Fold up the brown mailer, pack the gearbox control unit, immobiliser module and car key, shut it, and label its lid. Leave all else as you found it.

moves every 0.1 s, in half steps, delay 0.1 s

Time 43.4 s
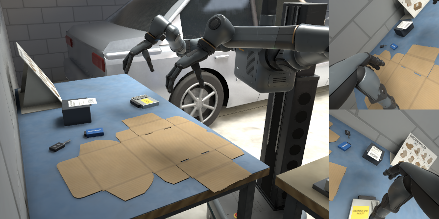C522 R473581569501600500401501484096t517487622i529606624m506607625r482607621e531572649 L521575487500600500599500516096t517513622i529394623m506393625r482393621e624531443

hold
R500496500 L500496500
R500488500e500488500 L500488500e500488500
R500476500e500476500 L500476500e500476500
R502466499e500466500 L500466500e500464500
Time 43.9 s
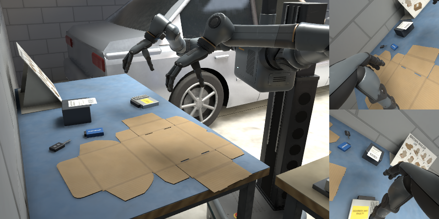C522 R473579569501600500401501484096t517487622i529606624m506607625r482607621e531571649 L521573487500600500599500516096t517513622i529394623m506393625r482393621e624530443

R502458499e500460500 L501458502e500460500
R500450500e498456499 L501450502e500458500
R500450500e498456499 L500450500e500460500
R500460500e500460500 L500460500e500462500
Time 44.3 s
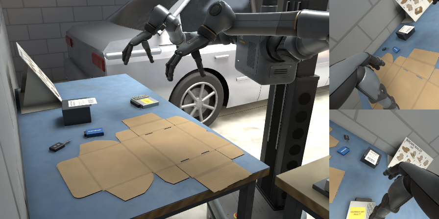C522 R473569569501600500401501484096t517487622i529606624m506607625r482607621e530562649 L521563487500600500599500516096t517513622i529394623m506393625r482393621e624522443

R500464500e500464500 L502464499e500462500
R500460500e500462500 L500460500e500462500
R500460500e500462500 L500460500e500462500
R501464502e501462502 L500464500e500462500
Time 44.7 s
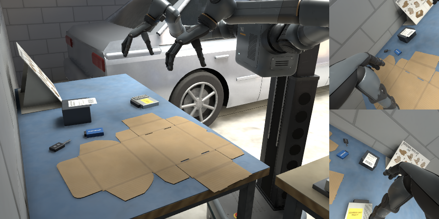C522 R473561569501600500401501484096t517487622i529606624m506607625r482607621e530553648 L521554487500600500599500516096t517513622i529394623m506393625r482393621e624513443

R500464500e501464502 L500466500e500462500
R500464500e500464500 L500464500e500462500
R500462500e500462500 L500460500e500462500
R500462500e500462500 L500462500e500462500
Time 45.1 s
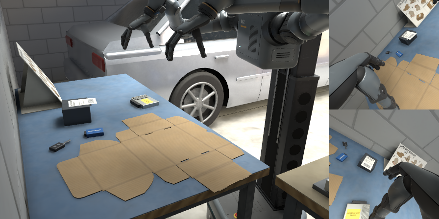C522 R473553569501600500401501484096t517487622i529606624m506607625r482607621e530545648 L521546487500600500599500516096t517513622i529394623m506393625r482393621e624505443

R502464499e500464500 L502464499e500464500
R500464500e500464500 L502464499e500464500
R500464500e500462500 L500462500e500462500
R500460500e500462500 L500462500e500460500
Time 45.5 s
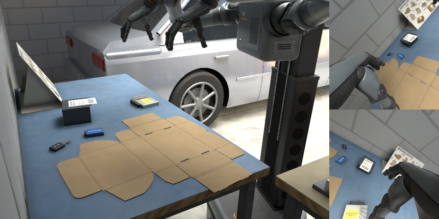C522 R473545569501600500401501484096t517487622i529606624m506607625r482607621e530537648 L521538487500600500599500516096t517513622i529394623m506393625r482393621e624497443

R500462500e500462500 L500462500e500460500
R500462500e500460500 L501460502e500460500
R501462502e501462502 L501462502e500462500
R501466502e502464501 L500468500e500464500
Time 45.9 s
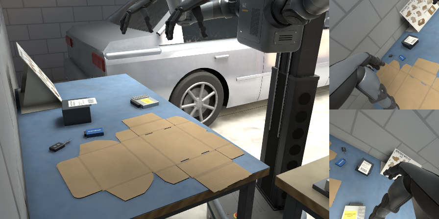C522 R473536569501600500401501484096t517487622i529606624m506607625r482607621e530529648 L521529487500600500599500516096t517513622i529394623m506393625r482393621e624488443

R500478500e503472503 L500478500e500468500
L500488500e500482500
R500498500
hold
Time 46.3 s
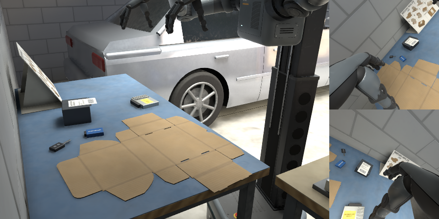C522 R473532569501600500401501483096t517487622i529606624m506607625r482607621e531523649 L521526487500600500599500516096t517513622i529394623m506393625r482393621e624482443

hold
hold
hold
B500500507
B500500520
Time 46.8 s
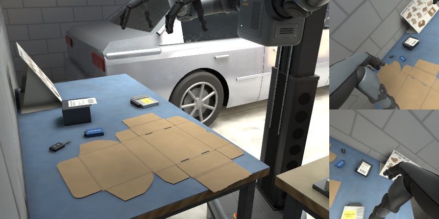C522 R473532569501600500401501484096t517487622i529606624m506607625r482607621e531523649 L521526487500600500599500516096t517513622i529394623m506393625r482393621e624482443

R501500498 B501500539
L503500495 B501500554
R502498493 B501500564
B501500568
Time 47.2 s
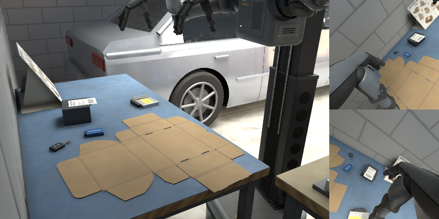C522 R473532554501600500403501474096t517487622i529606623m506607625r482607621e523523639 L529526477500600500597500526096t517513622i529394623m506393625r482393621e636482443

R502498499 B501500568
B500500563
R501500502 B500500554
B501500542
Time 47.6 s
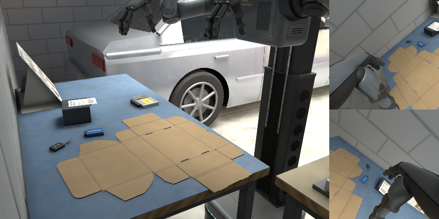C522 R479532523501600501411501455096t517487622i529606624m506607625r482607621e510523617 L549526459500600500589500545096t517513622i529394623m506393625r482393621e661482448

R499500502 B501500526
R497500503 B502500510
R495500506 L495500504 B510500500
B525500498
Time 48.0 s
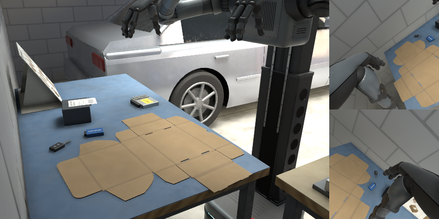C522 R483532510501600501415501447096t517487622i529606623m506607625r482607621e506523606 L559526452499600500585500553096t517513622i529394623m506393625r482393621e671482451

B539500499
B548500500
B549500500
B543500501
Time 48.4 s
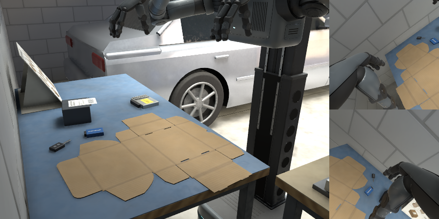C522 R470532504500600501415501448096t517487622i529606624m506607625r482607621e494523599 L546525446499600500585501552096t517513622i529394623m506393625r482393621e658482443

B530500501
B513500501
hold
hold
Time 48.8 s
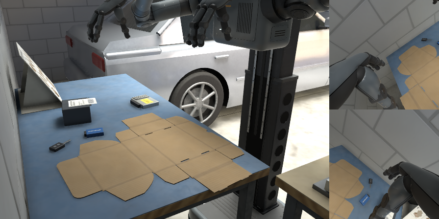C522 R457533495501600501415502447096t517487622i529606623m506607625r482607621e482523592 L532527437500600500585499552096t517513622i529394623m506393625r482393621e646482436

hold
hold
hold
hold
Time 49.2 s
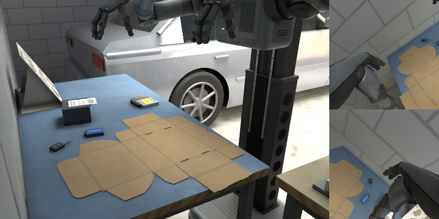C522 R459532496501600501415501447096t517487622i529606623m506607625r482607621e482523592 L535525438499600500585501552096t517513622i529394623m506393625r482393621e647482437

hold
hold
L502498501
hold
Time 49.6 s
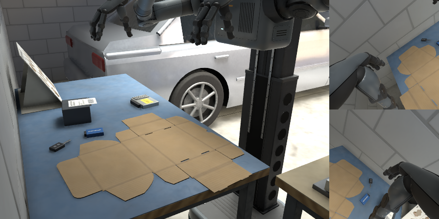C522 R459532496501600501415501447096t517487622i529606623m506607625r482607621e482523592 L535526438500600500585500552096t517513622i529394623m506393625r482393621e646482436

Rm500495500r500499500
Rm500471496r502482501
Rm500447478r504452490
Ri500499500m500448461r505438462
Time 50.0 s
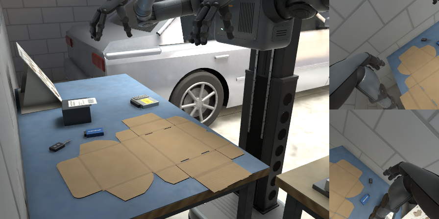C522 R459532496501600501415501447096t517487622i529606623m506597624r482602622e482523592 L534526438500600500585500552096t517513622i529394623m506393625r482393621e646482436

Rm500469457r503457451
Rm500489472r501483463
Rr500497481
Rr500500492
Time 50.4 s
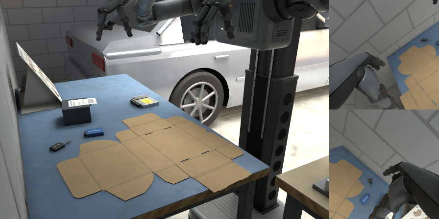C522 R459532496501600501415501447071t517487622i529605624m506545579r487541576e482523592 L534526438500600500585500552096t517513622i529394623m506393625r482393621e646482436

Rr500500495
hold
hold
hold
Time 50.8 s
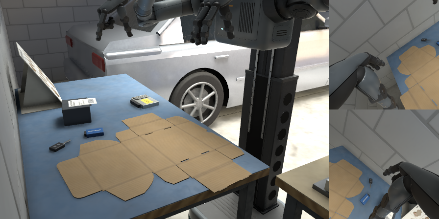C522 R459532496501600501415501447071t517487622i529605624m506544576r487540567e482523592 L534526438500600500585500552096t517513622i529394623m506393625r482393621e646482436

Le499506496
hold
hold
L500502500e498508494
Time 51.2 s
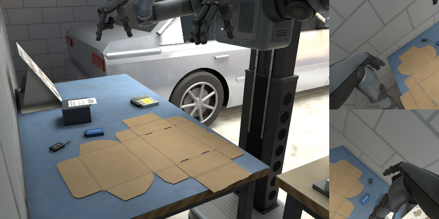C522 R459532496501600501415501447071t517487622i529605624m506544576r487540567e482523592 L534526438500600500585500552096t517513622i529394623m506393625r482393621e646483436

Le498510494
hold
Le498510494
L501500502
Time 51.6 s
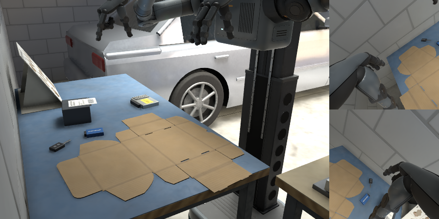C522 R459532496501600501415501447071t517487622i529605624m506544576r487540567e482523592 L534526438500600500585500553096t517513622i529394623m506393625r482393621e646484435

Le498514492
Le497520490
Le495524489
Le494528487
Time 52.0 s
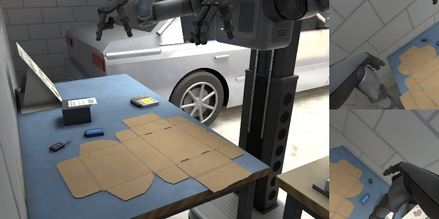C522 R459532496501600501415501447071t517487622i529605624m506544576r487540567e482523592 L534526438500600500585500553096t517513622i529394623m506393625r482393621e645487434

Le493540483
Le488552481
Le481566479
Le473576479
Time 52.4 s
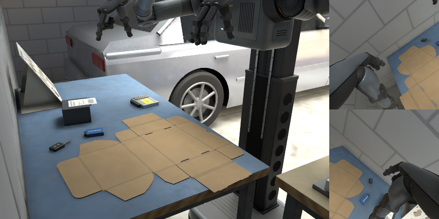C522 R459532496501600501415501447071t517487622i529605624m506544576r487540567e482523592 L534526438499600500585501553096t517513622i529394623m506393625r482393621e643496430

R515518502t500505502i499490502 L492524507500512500500e477570486
R545548505499496502500t500511502i498484500 L480564517500530500500e486572496
R567568509497494503500i499485498 L474590525500542500500e492580502
R574574509495494504500t500510500i499489491 L471596530500548500500e491566505
